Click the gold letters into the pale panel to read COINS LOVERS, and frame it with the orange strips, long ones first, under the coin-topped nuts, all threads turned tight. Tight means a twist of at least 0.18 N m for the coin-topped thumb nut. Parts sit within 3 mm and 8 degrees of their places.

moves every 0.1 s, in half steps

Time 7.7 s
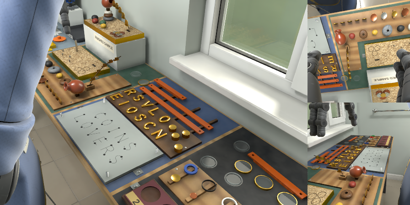C533 R417588520500600500460500592152t500408677i515590678m485590678e455499411

R498498500
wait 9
B497501495
B491503482
B482506465
B474509450
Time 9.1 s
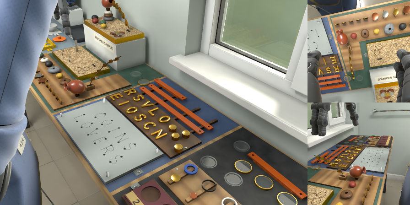C533 R419588517500600500465500594152t500408677i515590678m485590678e450499406

B469511440
B466512435
B466512434
B469511440
B474509451
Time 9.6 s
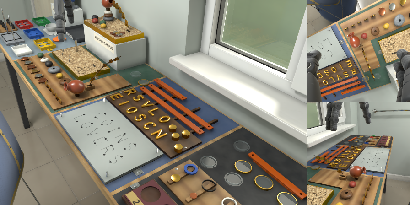C533 R423588502500600500488500599152t500408677i515590678m485590678e429499387

B482506465
R500500502 B491503482
hold
hold
hold
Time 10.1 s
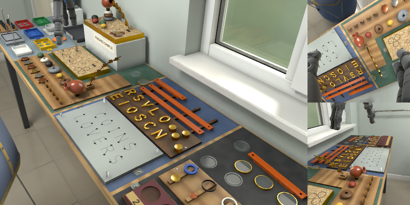C533 R425588498500600500494500600152t500408677i515590678m485590678e423499383

hold
R509508493500498500500t500506500i500494500m500494500
R527522486500494500500t500512500i500488500m500488500
R544538477500488500500t500511500i500489500m500489500
R555550471500486500500t500509499i500490499m500490499
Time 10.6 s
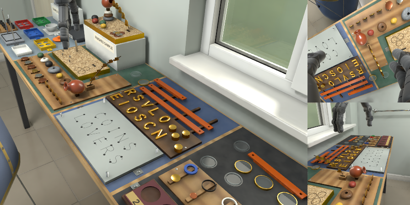C533 R429591496500600500491500600141t500417677i515581679m485581679e427501380

R567560464500484500500t500507499i500489499m500489499
R573564461500482498500t500506500i500489500m500489500e544520469
R576566460500480498500t500506500i500488500m500488500e540518468
R574564459500482498500t500507500i500488500m500488500e541522470
R576564460500482498500t500508500i500488500m500488500e541526472
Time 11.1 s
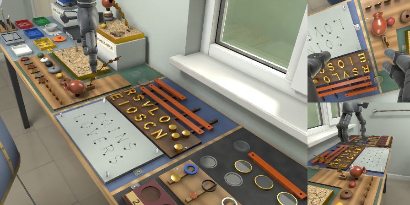C533 R450610485500600500473500596109t500430677i515561678m485561678e440507372

R576566460498480498500t500508500i500488500m500488500e538526476
R576566460498482498500t500509500i500488499m500488499e538524478
R573566461500482498500t500509500i500488494m500488494e538524478
R573566461500482498500t500510500i500488488m500488488e538526480
R576564460500482498500t500510500i500487484m500487484e535528483
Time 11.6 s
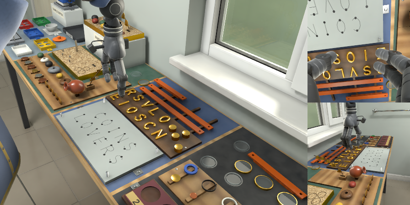C533 R471629474500600500456500590075t500443677i515541672m485541672e450514366

R575564462500482498500t500510498i500489488m500489488
R573564463498482498500t500512490i500490494m500490494
R564558468498484498500t500512485i500491498m500491498
R551548474500488498500t500512485i500495500m500495500
R529536483500492498500t500510491i500496500m500496500e517516497
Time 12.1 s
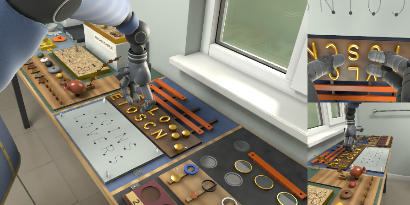C533 R490645464500600500443500582040t500463662i515526660m485526660e459522362

R513526492t500508496
R502514500t500506499i500498500m500498500
Rt500505500
Rt500504500
Rt500505499i500498499m500498499
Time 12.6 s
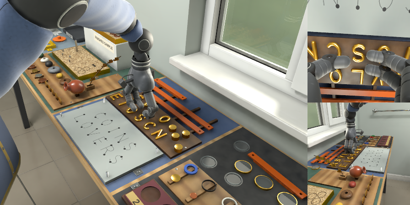C533 R492649463501600500442501581028t500473658i515523660m485523660e460523362

Rt500502500i500499500m500499500
R500498502t500502499i500498499m500498499
R500496502t500500501i500501501m500501501
hold
hold
hold
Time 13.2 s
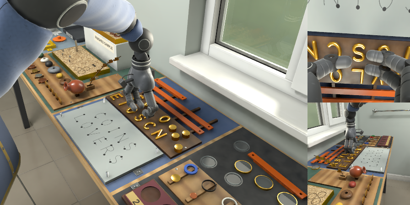C533 R492649463501600500442501581025t500475659i515523660m485523660e460523362

R498506502
R497516504498498500500
R497520504
R500520502
R498516502
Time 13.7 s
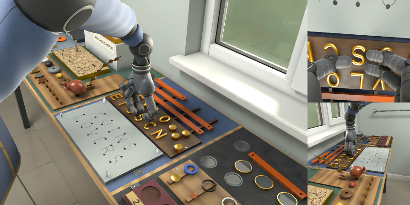C533 R492653464501600499441501581025t500475659i515523660m485523660e462525363

R498514502
hold
hold
hold
Rt500505500i500495500m500494500
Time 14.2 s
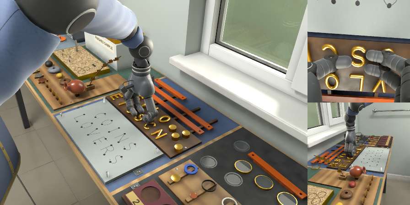C533 R492655464501600499441501581025t500476659i515523660m485523661e463526364

hold
Rt500505500i500495500m500494500
Rt500503500i500495500m500494500
Rt500498500i500495500m500499499
Ri500495500
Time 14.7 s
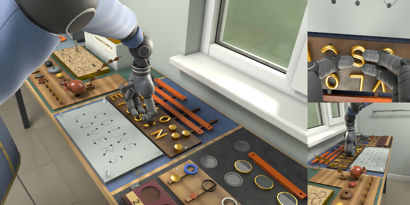C533 R492655464501600499441501581015t500478659i515515660m485517661e463526364

Ri500495500
Rt500502499i500500499m500499499
Rt500504498i500499498m500497499
Rt500506498i500497498m500495499
R498492500t500506497i500496498m500495498
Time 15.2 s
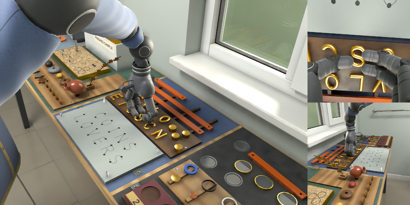C533 R492655464500600499441501581014t500479659i515515660m485516660e463526363

R498476500
R494462485i500495498e481478483
R489454458e475472457
R485462431e477476431
R482482410e484486412
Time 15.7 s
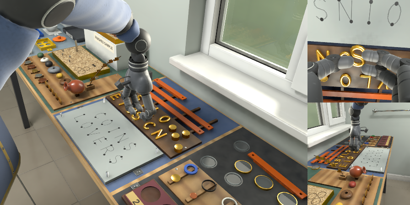C533 R490647455501600499441501581014t500479659i515515660m485516660e458520354

R482494400e485492404
R482498398e483496406
R481502408e483500416
R482512424e489504431
R488520447e499508457
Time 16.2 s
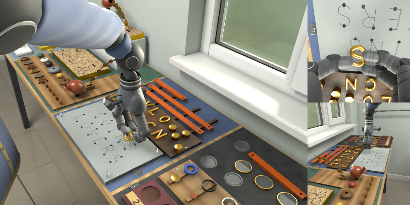C533 R486648428501600500441501581014t500479659i515515660m485516660e453519330

R494524475e509512483
R497520495e512512498
Re508506501
R498500502
hold
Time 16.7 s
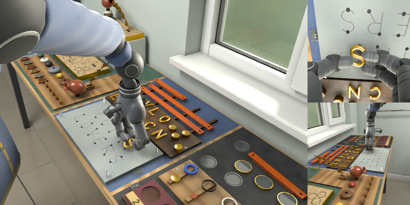C533 R485652426501600499441501581014t500479659i515515660m485516660e454521328

hold
hold
R499502504500506500500
R501506504500512500500t500506497i500496499m500495497
R501508504
R499508504
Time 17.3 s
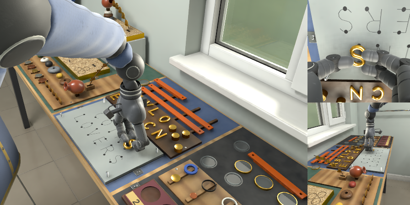C533 R486653426501600499446501584013t500479659i515514660m485516660e456522328

R498504502t500505497i500498499
R498502502t500506497i500498500
hold
hold
Rt500504498i500499500m500496499
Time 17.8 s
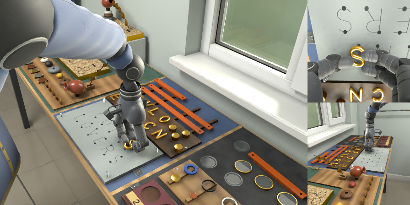C533 R486654426501600499446501584012t500480659i515513659m485516659e456522328

Rt500501499m500499499
Rt500499500i500501500m500501500
Rt500498500i500502500m500502500
Rt500496500i500504500m500504500
Rt500495500i500505500m500505500
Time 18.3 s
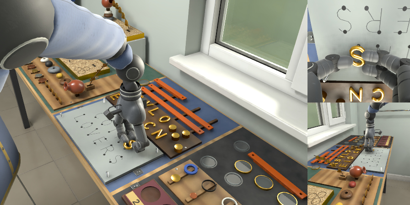C533 R486654426501600499446501584017t500477659i515515659m485518659e456522328

Rt500498499i500508500
Ri500506501
Rt500501500
Rm500501500
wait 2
R498496502
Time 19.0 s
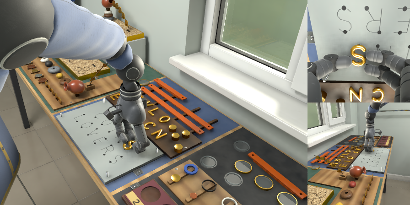C533 R486654426501600499446501584024t500475659i515522660m485522660e456522328

R498486502
R495478503
R484480510506498503500
R475488518511494506500e503510472
R475502516511494508500
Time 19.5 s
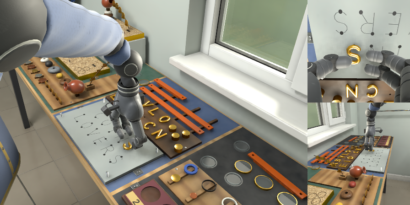C533 R483650428499600503444497583024t500475659i515522660m485522660e455522325

R482512511507496505500
R491520507
R498520500
R500526498
R500530498
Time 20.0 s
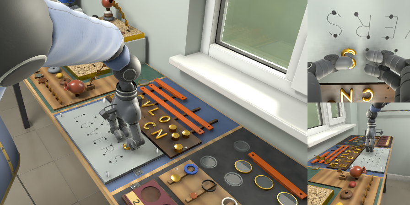C533 R481653429497600506442494582022t500478654i515522660m485522660e457525323

Rt500498506
R497522504
Rt500496509
Rt500495510
R495520505t500489512i500504500m500504501
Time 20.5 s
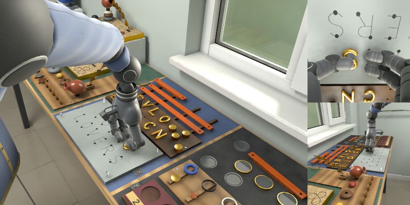C533 R482654428498600505443494582020t500480653i515522660m485522660e458525324

R497506506t500487512
R501488506t500485513e495500491
R522466512502498502500t500485511m500502500e489490504
R549452520498500500500t500487507e490484523
R574462532496500497500t500499499e503488553
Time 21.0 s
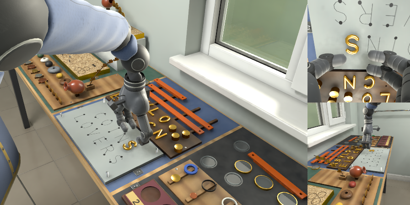C533 R489646432497600504442495582041t500463666i515526660m485527660e455522327

R589484541493500495500t500507494e516496576
R587502541493500495500t500508493e521504581
R571510534495500495500
R543518521497500495500
R517522509
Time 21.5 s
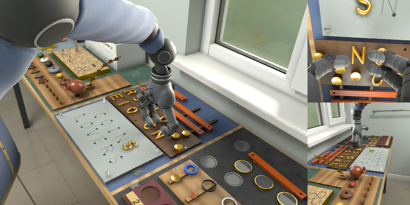C533 R507649440500600499442500582033t500471659i515526660m485527660e460523344

R504514503
hold
R498500502
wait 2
R498498502
hold
R496498501
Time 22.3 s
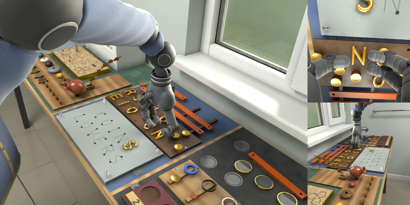C533 R507650440500600499442501582032t500471659i515526660m485527660e461524345

hold
hold
hold
R498508502498500498500
R498520500
R498524500
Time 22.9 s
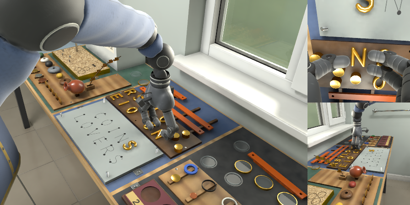C533 R507652440501600499442502582032t500471659i515526660m485527660e462525345

R500518502
R498508502
R498502502
hold
hold
